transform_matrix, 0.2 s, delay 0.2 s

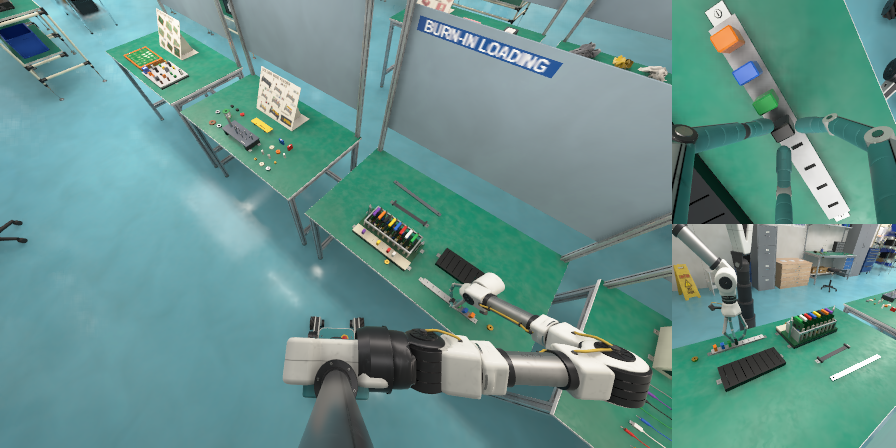R 260 -565 50, 0 0 -100, 17 99 0, 24, tips 0 -18 199, 16 10 200, -16 9 200. Base. Camera 39 -11 1198, 48 2 -88, 3 -100 -1
matrix: -0.985 0.170 0.002 0.260 0.170 0.985 -0.004 -0.565 -0.003 -0.003 -1.000 0.050; gripper: 0.024; thumb: 0.000 -0.018 0.199; index: 0.016 0.010 0.200; middle: -0.016 0.009 0.200
base: 0.000 0.000 0.000

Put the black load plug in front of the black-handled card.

matrix: -0.985 0.170 0.005 0.261 0.170 0.985 -0.007 -0.564 -0.006 -0.006 -1.000 0.041; index: 0.017 0.010 0.200
